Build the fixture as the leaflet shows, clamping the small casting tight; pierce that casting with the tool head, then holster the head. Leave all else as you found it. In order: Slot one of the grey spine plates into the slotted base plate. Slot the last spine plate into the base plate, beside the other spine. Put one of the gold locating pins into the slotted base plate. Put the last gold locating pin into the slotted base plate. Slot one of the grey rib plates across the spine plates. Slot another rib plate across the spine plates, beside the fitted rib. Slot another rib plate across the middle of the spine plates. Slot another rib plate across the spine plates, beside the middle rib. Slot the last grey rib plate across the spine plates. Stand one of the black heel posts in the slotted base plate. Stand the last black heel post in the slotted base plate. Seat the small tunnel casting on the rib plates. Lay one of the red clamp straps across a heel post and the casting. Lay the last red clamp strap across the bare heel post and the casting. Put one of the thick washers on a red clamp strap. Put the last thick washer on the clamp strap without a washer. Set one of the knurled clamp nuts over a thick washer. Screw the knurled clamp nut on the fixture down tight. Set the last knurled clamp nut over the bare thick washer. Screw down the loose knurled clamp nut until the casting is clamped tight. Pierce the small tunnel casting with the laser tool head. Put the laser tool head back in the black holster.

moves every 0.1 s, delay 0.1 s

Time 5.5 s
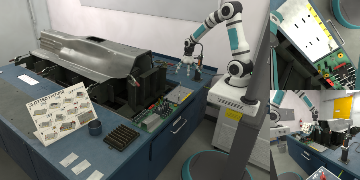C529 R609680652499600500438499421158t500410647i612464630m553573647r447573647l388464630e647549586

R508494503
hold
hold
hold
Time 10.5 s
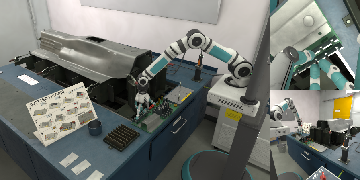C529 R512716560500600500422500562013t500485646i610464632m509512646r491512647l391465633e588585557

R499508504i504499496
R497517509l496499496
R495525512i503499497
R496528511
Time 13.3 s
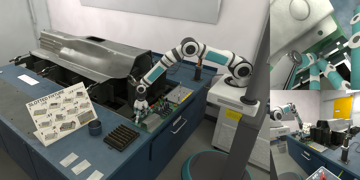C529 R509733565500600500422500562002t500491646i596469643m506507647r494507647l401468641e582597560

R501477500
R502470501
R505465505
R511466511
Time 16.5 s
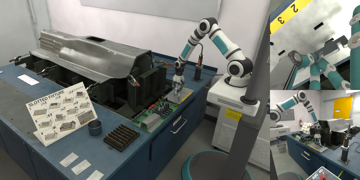C529 R593729657500600500422500562002t500492646i595469643m506507647r495507647l405469643e623578614

hold
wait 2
R500499499
hold
hold
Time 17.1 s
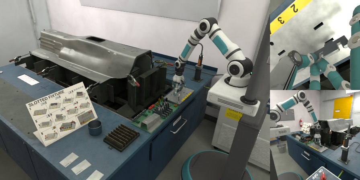C529 R593729657500600500422500562002t500492646i595469643m506507647r495507647l405469643e623579614

hold
R500500500503500499500
R500502500505500498500
R500503499506500498500
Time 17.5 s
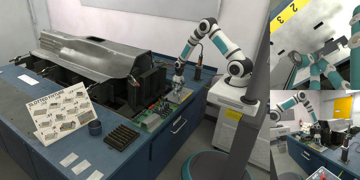C529 R593729657501600502422499562002t500492646i595469643m506507647r495507647l405469643e623579614

R500503499505501499500
R500503500503501499500t501515490r513485487
R501504500
hold
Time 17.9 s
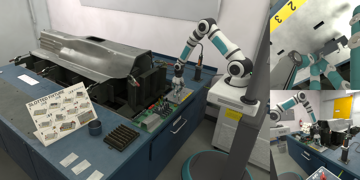C529 R593731657503600508422497563002t500492645i595469643m506507647r495507647l405469643e621579613

R501502499
hold
hold
R501500499
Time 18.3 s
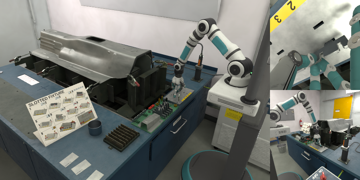C529 R593731657503600508422497563002t500492645i595469643m506507647r495507647l405469643e621579613

R501498499
R501496499
R501494499
Rt501515490m489490491r513484486
hold
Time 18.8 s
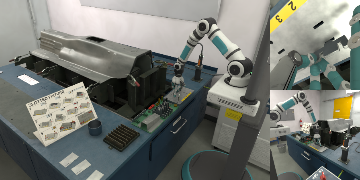C529 R593730657503600508422497563002t500492645i595469643m506508647r495507647l405469643e621578612

hold
R502499500501499501500
R502500500502499502500t501515490m490490492
R502501499503500502500t501515490
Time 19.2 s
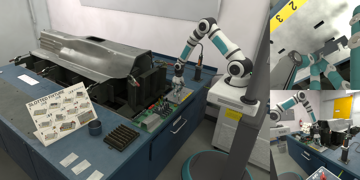C529 R593730657502600509422496562002t500492645i595469643m506508647r495507647l405469643e621578612

R502502499502500501500t501515490
R501503500t501515490
R501504500t501515490
Rt501515490
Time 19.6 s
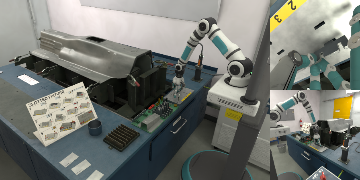C529 R593731657501599511422494562002t500492645i595469643m506508647r495507647l405469643e621578612

Rt501514491
Rt501514491
Rt502514491m489490492
Rt502514491
R501500499t502514491
R501498499t502514491
R501496500t501514491m489486489
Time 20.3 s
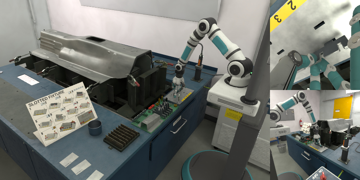C529 R593731657501599511422494562002t500492645i595469643m506508648r495508647l405469643e621578612

R501494500t501514491
Rt501514491
Rt502515491m488486489r513483486
Rt502515491
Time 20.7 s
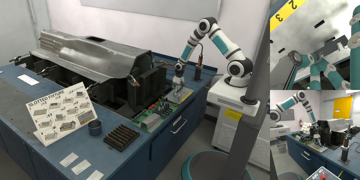C529 R593730657501599511422494562002t500492645i595469643m506507647r495507647l405469643e622577612

Rt502515490
Rt502515490
Rt502515490
Rt502515490
R501500499502500501500t502515490
R500501498t502515490
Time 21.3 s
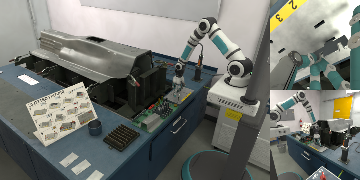C529 R593730657501599511422494562002t500492646i595469643m506507647r495507647l404469643e622577612

R500503498t502515490m487487488
R501505499501500500500t502515490
R501503500t502514490
Rt502514490r512483486
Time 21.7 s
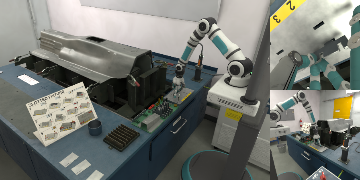C529 R593731657500599513422492562001t500492645i595469643m506508647r495507647l404469643e621578612

Rt502514491
Rt502514491
Rt502514491
R502500500t502514491
R502497500t502514491
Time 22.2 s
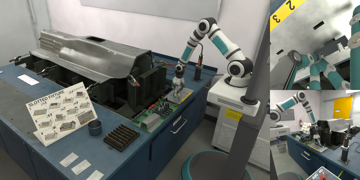C529 R593731657500599513422492562001t500492645i595469643m506507647r495507647l404469643e621578612

R501496500t502514491
R501494499t502515491
R501495499t502515491
Rt502515491r512483486
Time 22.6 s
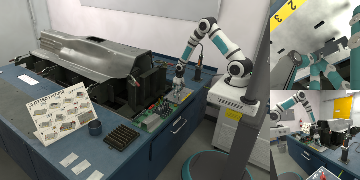C529 R593730657500599513422492562001t500492646i595469643m506507647r494507647l404469643e621577611

Rt502515491m487487489
Rt502515491
Rt502515490
Rt501515490
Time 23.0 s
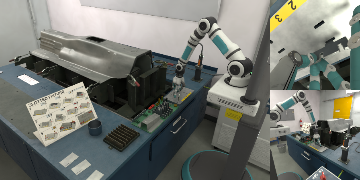C529 R593730657500599513422492562001t500492646i595469643m506507647r494507647l404469643e621577611

Rt501515490m487487488
R500499500500499499500t501515490
R499500500499498498500t501515490
R498501500499498498500t501515490
R499502500500499498500t501515490
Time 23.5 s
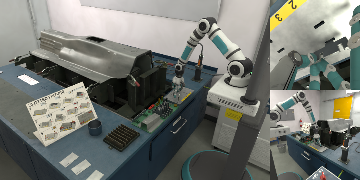C529 R593730657502599512420494560001t500492646i595469643m505507647r494507647l404469643e621577611

R501503499t501515490
R501503499t501515490m486487488
Rt501514490
Rt501514491r512483487
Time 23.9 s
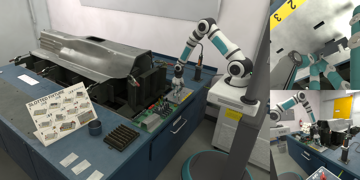C529 R592731657503599513420495560001t500492645i595469643m505507647r494507647l404469643e620579612

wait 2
R501499500
R501497500
R501495499t501515491r512483486
R501494499500500500500
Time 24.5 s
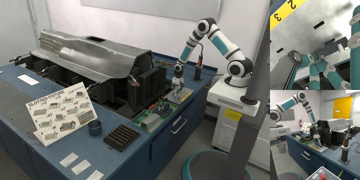C529 R592731657503599512420495560002t500492646i595469643m505507647r494507647l404469643e620578611

R501495500
hold
hold
hold
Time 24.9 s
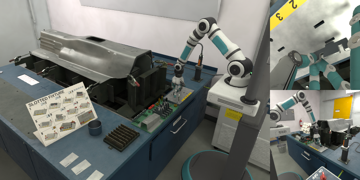C529 R592730657503599512420495560002t500492646i595469643m505507647r494507647l404469643e620577611

R501499498500499499500
R501500497500498499500
R501501497500497499500
R501502497
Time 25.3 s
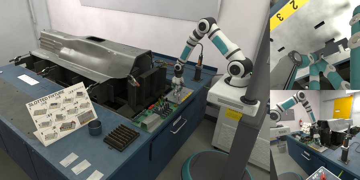C529 R592730656504599512419496559002t500492646i595469643m505507647r494507647l404469643e620578611

R501503498501499499500
R501504499
hold
hold
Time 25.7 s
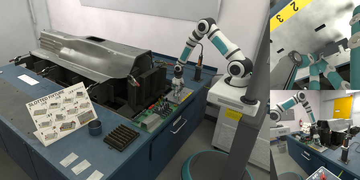C529 R593731656505599513418496557001t500492646i595469643m505507647r494507647l404469643e619578611

R501500500
R501498499
R501496499
R500494500
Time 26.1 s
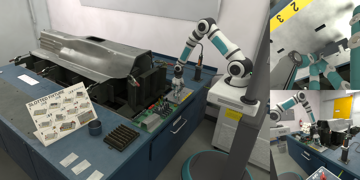C529 R593731656505599513418497557002t500492646i595469643m505507647r494507647l404469643e619578611

hold
hold
hold
R501500500500499500500
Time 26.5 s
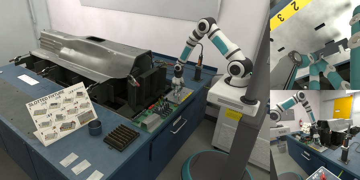C529 R592730656505599513418496557002t500492646i595469643m505507647r494507647l404469643e620578610

R501501500
R501503500
R500504500
hold
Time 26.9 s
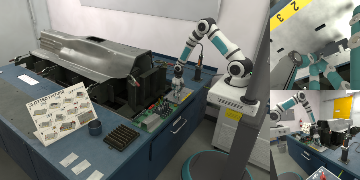C529 R592731656505599513417497556001t500492646i595469643m505507647r494507647l404469643e619578611

R501502499
hold
hold
R501499499
R501497499
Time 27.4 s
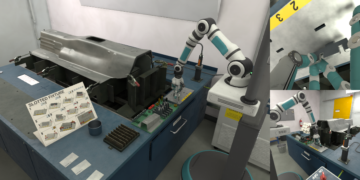C529 R592731656505599513417496556001t500492646i595469643m505507647r494506647l404469643e619579611

R501495500
R501494500
R501495500
hold
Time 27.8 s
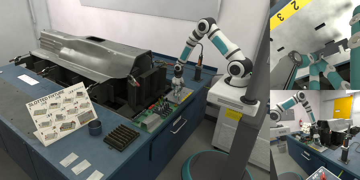C529 R592730656505599513417496556001t500492646i595469643m505507647r494506647l404469643e620578610

hold
hold
R500500499
R500501499501499500500
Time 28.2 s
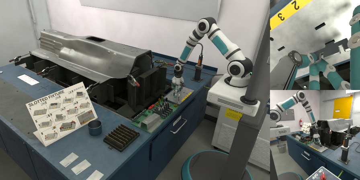C529 R592730656505599513417496556001t500492646i595469643m505507647r494506647l404469643e620577610

R500501500
hold
hold
hold
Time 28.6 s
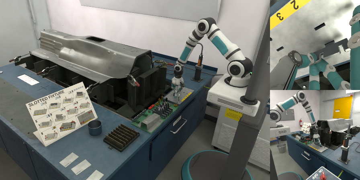C529 R592730656505599514417496555001t500492646i595469643m505507647r494506647l404469643e619578610

R501499500500500499500
R501500500
R501502500
R501503500
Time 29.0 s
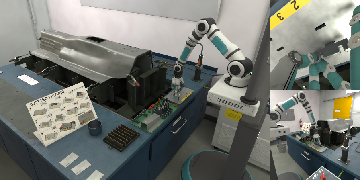C529 R592731656505599513417497555001t500492646i595469643m505507647r494506647l404469643e619578611

Rt499515490m487488489
hold
hold
R501502499
R501505499t499515490m488488489
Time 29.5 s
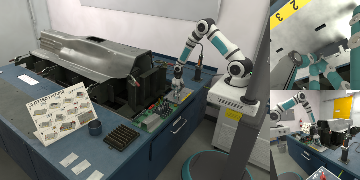C529 R592732656505599514417497555001t500492646i595469643m505507647r494506647l404469643e618580611

R500504500t499515491
Rt499515490
R501500499t499514490r512484487
Rt499515490
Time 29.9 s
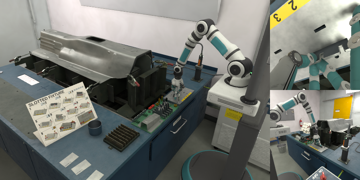C529 R592733656505599514417497555001t500492646i595469643m505507647r494506647l404469643e618580612

Rt499515491
Rt499515491
R501499500t499511493i504499497m491491492r510488490l497499498
Rt500504498i501500499m497497498r503496497l499500499
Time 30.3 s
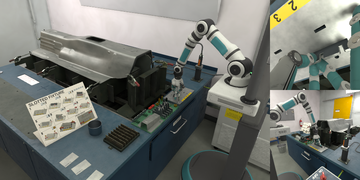C529 R592733656505599514417497555001t500491646i595469643m505507647r494506647l404469643e618580612

Rt500500499i501500500m500501500r499500500l499500500
Rt500499500
Rm500500499r500500499
Rt500499499m500500499r500500499
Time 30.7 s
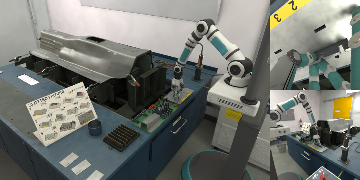C529 R592733656505599514417497555005t500490646i594470644m506509647r492508648l405469643e618580612

Rt500497499i504499498m502503499r499503499l497499498
Rt500494500i508497494m503504500r498505500l493497495
Rt500494501i511496492r498504500l490497493
Rt500497501i508497494m502502500r499503500l489496491
